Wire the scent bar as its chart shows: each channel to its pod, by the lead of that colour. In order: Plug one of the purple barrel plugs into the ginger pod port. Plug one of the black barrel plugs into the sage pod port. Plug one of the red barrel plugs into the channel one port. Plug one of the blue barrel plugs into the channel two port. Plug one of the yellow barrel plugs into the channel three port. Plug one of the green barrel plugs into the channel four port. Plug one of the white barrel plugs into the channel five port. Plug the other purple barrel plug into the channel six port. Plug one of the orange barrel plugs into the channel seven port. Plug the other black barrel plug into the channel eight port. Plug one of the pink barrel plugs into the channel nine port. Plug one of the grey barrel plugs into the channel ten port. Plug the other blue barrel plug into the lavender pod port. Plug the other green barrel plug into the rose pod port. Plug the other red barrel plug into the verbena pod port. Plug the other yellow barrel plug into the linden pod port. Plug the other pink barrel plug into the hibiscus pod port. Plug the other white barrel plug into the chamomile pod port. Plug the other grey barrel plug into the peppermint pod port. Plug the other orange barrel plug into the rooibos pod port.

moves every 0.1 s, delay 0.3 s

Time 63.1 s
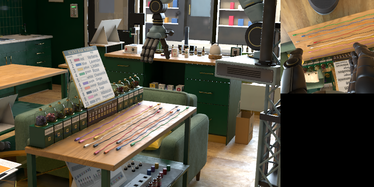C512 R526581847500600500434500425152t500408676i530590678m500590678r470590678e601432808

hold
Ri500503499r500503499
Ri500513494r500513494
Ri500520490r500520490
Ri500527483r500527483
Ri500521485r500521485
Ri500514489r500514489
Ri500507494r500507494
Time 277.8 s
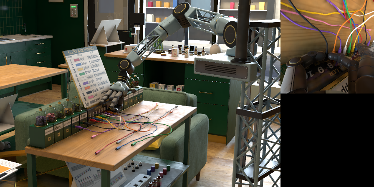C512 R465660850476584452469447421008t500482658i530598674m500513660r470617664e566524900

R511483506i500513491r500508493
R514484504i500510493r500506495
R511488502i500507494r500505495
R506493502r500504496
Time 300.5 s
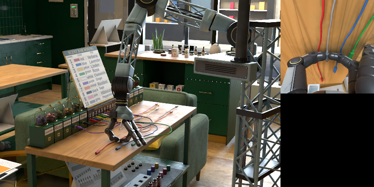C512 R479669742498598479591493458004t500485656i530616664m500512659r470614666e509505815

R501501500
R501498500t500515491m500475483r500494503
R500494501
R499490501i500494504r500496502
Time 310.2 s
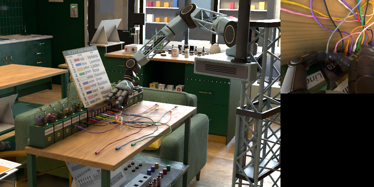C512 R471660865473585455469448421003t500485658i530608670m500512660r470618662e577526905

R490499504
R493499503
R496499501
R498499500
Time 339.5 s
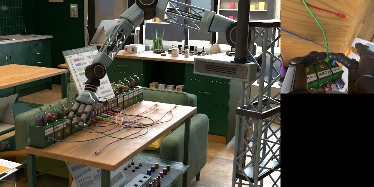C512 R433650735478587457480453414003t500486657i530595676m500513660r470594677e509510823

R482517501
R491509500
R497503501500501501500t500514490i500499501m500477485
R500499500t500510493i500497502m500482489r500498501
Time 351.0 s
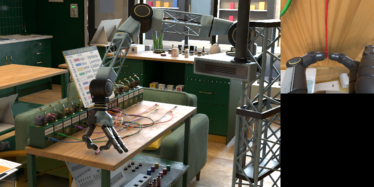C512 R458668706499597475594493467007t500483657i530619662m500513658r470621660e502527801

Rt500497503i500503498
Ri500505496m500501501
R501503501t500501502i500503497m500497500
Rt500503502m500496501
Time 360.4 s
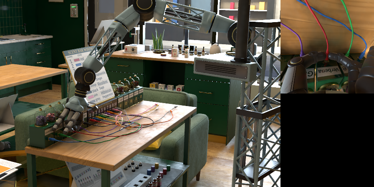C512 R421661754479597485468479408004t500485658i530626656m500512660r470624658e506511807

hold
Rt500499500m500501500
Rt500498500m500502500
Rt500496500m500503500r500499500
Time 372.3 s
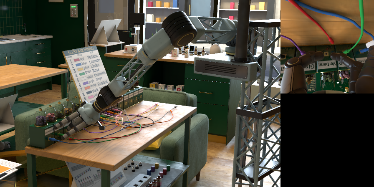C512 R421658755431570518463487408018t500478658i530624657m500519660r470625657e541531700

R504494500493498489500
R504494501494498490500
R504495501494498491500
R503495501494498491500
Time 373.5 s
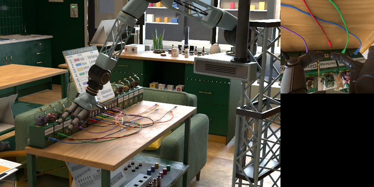C512 R427653753462593495465481408017t500478658i530624657m500519660r470625657e513491774

hold
R510496499500503496500
R519491498501507493500
R523488497501511489500
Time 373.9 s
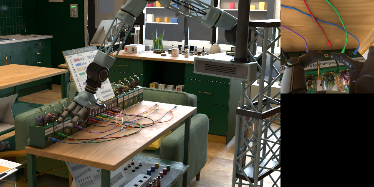C512 R427652753464593493465480409017t500478658i530624657m500519660r470625657e512491780

R523490497502513487500
R522492501501515485500
R522493501500515485500
R522493503500515484500
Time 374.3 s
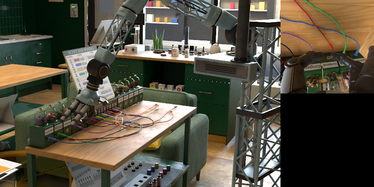C512 R434649753474596498453485413017t500478658i530624657m500519660r470625657e514488781

R522495504499514484500
R522498506498514484500
R522500508497515485500
R522500509497515485500
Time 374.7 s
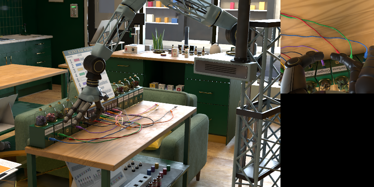C512 R444646754496600502433499426017t500478658i530624657m500519660r470625657e513488788

R522500508496515485500
R522500507495515485500
R522501508494515486500
R522507507494514486500
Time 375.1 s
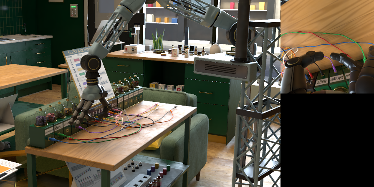C512 R453646757515599497420510440017t500478658i530624657m500519660r470625657e512491795

R521515505493513487500
R515526503495509491500
R509532502
R505529500499501498500
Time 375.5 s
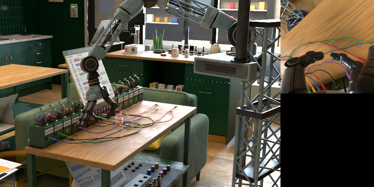C512 R461647759530595486414520454017t500478658i530624657m500519660r470625657e511495803

R502521500
R500511501
hold
R500499496
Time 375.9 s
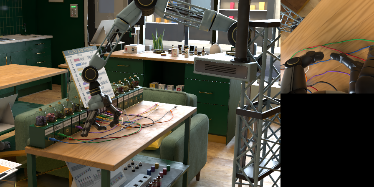C512 R465659759535592481413525458017t500478658i530624657m500519660r470625657e507507807

R500499493
R500500489
R501500487
R502499484
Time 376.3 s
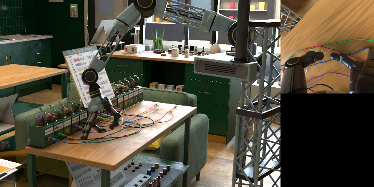C512 R465660758535592481413525458017t500478658i530624657m500519660r470625657e507508807

R505499482
R510499481
R515500482
R519500483
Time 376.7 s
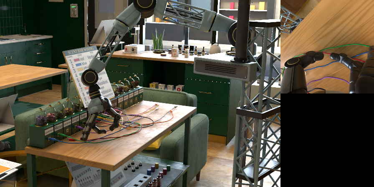C512 R465660753535592481412525458017t500478658i530624657m500519660r470625657e506508803

R521500483
R522499483
R520499484
R513498490
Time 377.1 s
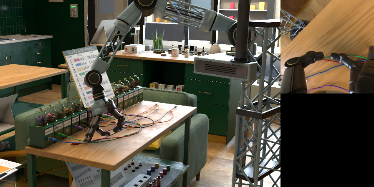C512 R472660745535592481412524458017t500478658i530624657m500519660r470625657e507505798

R505496496500500500500
R500489500
R500482500
R501477500
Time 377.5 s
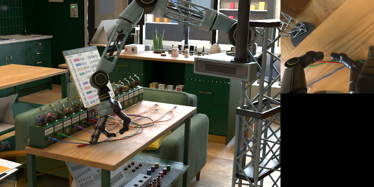C512 R478660740534592481412524458017t500478658i530624657m500519660r470625656e507502796

R501477500
R500485501
hold
hold
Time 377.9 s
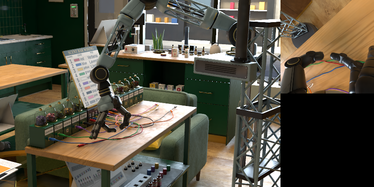C512 R478651740534592481412524458017t500478658i530624657m500519660r470625657e510495797

R500500500
hold
hold
hold
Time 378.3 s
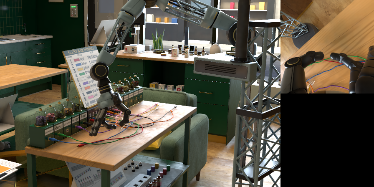C512 R478650740534592481412524458017t500478658i530624657m500519660r470625657e510494797

hold
hold
R493496497501495502500e500501496
R486493495502489503500
R484492493503484504500
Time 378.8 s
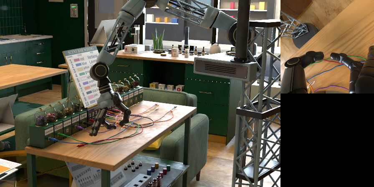C512 R478650740534592481412524458017t500478658i530624657m500519660r470625657e510494797

R486494494503482505500
R488495495503481506500
R489496496503481506500
R489497495503481506500
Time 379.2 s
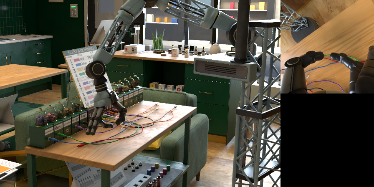C512 R473648738533594489419522446017t500478658i530624657m500519660r470625657e510495794

R489497495502482506500
R489497496501482507500
R490498496501481507500
R490499495501481507500
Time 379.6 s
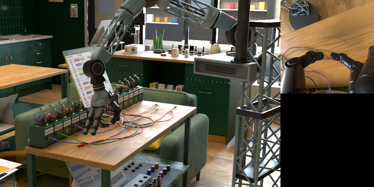C512 R467646737526597501437518425017t500478658i530624657m500519660r470625657e511494785

R489499495501481506500
R489499496500482506500
R489499496499482507500
R489499496499481507500
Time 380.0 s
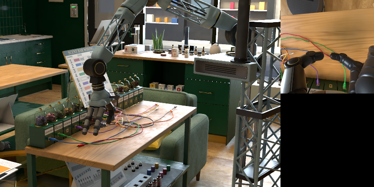C512 R463646735516598507457514411017t500478658i530624657m500519660r470625657e512492781

R489499497499481506500
R490500497498481506500
R489500498497482506500
R489500498497482506500
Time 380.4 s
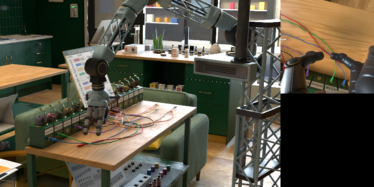C512 R458646734507599509478510403017t500478658i530624657m500519660r470625657e512491779

R489500497497482506500
R489502497496481506500
R489502497496481505500
R489502498496481505500
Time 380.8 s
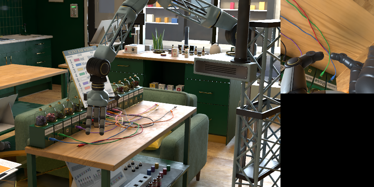C512 R454646732497600505503505400017t500478658i530624657m500519660r470625657e513490781

R489502498496482505500
R489503497495482504500
R489504498494482504500
R489505499494481503500
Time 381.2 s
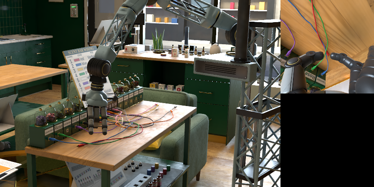C512 R448647731489599497532501405017t500478658i530624657m500519660r470625657e512492787

R489505499494481503500
R487506497494481503500
R485508497494483503500
R484510496496488502500
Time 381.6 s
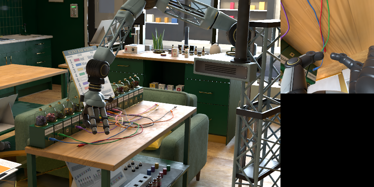C512 R444649729487598487556496417017t500478658i530624657m500519660r470625657e509498797

R485510496497493501500
R490506496
R496503500
hold
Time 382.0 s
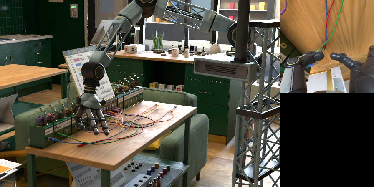C512 R438652727488597479570493429017t500478658i530624657m500519660r470625657e506509805

hold
hold
R508505507500501500500
R516510513500502500500
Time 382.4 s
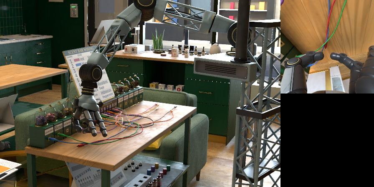C512 R437653727488597478571493430017t500478658i530624657m500519660r470625657e506510806

R522517519500503500500
R522522520500503500500
R518526517500502500500
R512525511e497510501
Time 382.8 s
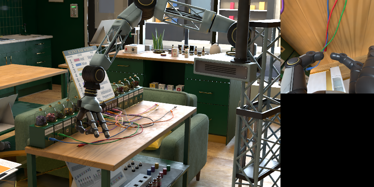C512 R442657732487597478569493428017t500478658i530624657m500519660r470625657e507508807

R507521506e497511500
R503516503e497510498
R503509498e498505495
R505503494e499500493
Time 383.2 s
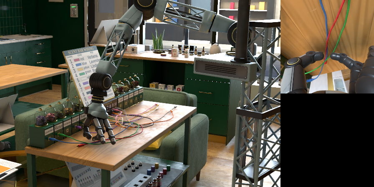C512 R447666737487597478568493427017t500478658i530624657m500519660r470625657e506511807

R508500492e500495490
R509499490t500501500e500495489
R509499489
R510500489
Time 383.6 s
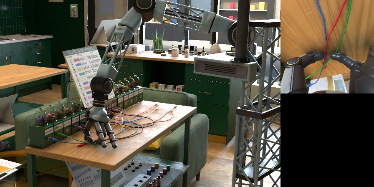C512 R448669736487597478568493427017t500478658i530624657m500519660r470625657e506512806

R512500488m500501500
R512500488
R510500490
R508500492
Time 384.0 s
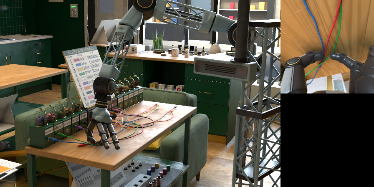C512 R453669731487597478568493427016t500479658i530624657m500518660r470625657e506509800

hold
hold
R500497501t500501499
R499493502
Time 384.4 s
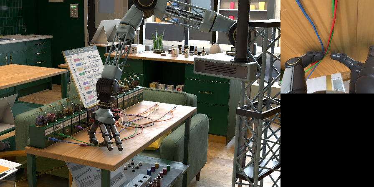C512 R456669727487597479568493427018t500478658i530624657m500519660r470625657e506507796

R498486502
R498480500
R495474496500496500500
R491472491500492500500
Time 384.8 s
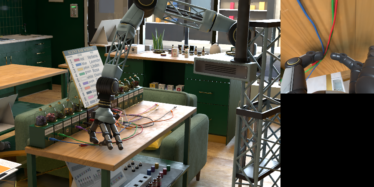C512 R455666728487597479568493427017t500479658i530624657m500519660r470625657e507505797

R486477486500490500500
R483484483500490500500
R485490483500492499500
R487493487500494500500
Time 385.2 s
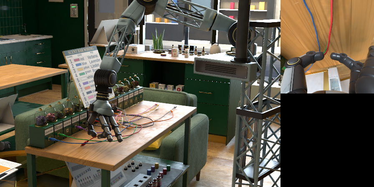C512 R453657725488597478573493432017t500479658i530624657m500519660r470625657e508503801

R493496494
hold
R500500500499500500500
hold
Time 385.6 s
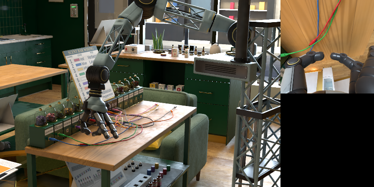C512 R447653719491597477580493440017t500479658i530624657m500519660r470625657e506508803

hold
hold
hold
R501500500
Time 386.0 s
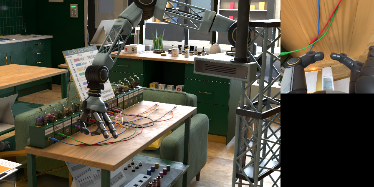C512 R447653719491597476580493440017t500479658i530624657m500519660r470625657e506508804

hold
R499500501500501500500t500501500m500498500
R493501506500506500500m500497499
R485502512500512500500t500506497i500495504m500490495r500496503
R481503516500517500500t500502500i500501500m500498500r500499500
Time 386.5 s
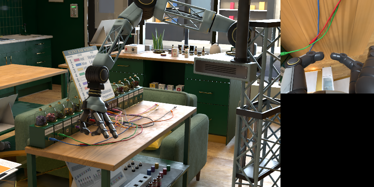C512 R447653719491597476580493440017t500479658i530624657m500519660r470625657e506508804

R479503517500518500500t500504498i500498502m500494497r500498502
R480503517500519500500t500499502i500502498m500503503r500503498
R480503516501519501500t500499501m500503502
R480503516501519501500
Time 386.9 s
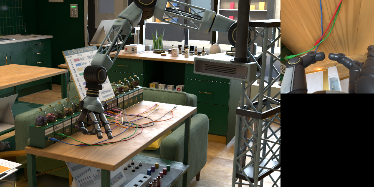C512 R442654723488597478570493429008t500482656i530622659m500513657r470622659e506508802

R480504515500518501500
R482509515500518500500
R485515513500518500500
R490522507501516500500
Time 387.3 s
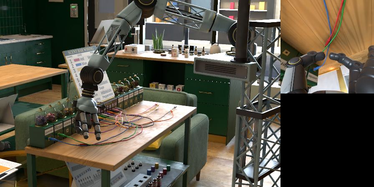C512 R434656730482597482549493413010t500482657i530624657m500515660r470625657e506507798

R495525503501512501500
R499523502501507501500e496515487
R501517501e498511496
R501509499e499506497
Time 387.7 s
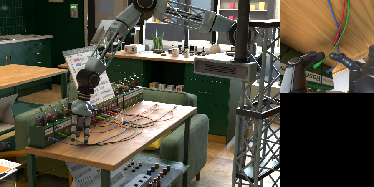C512 R427663735479597488524493403011t500482658i530624657m500516660r470625657e505511790

R501503495e500502495
R502500490m500501501e500500491
R503500488e501499489
R504500486m500502501e500500488
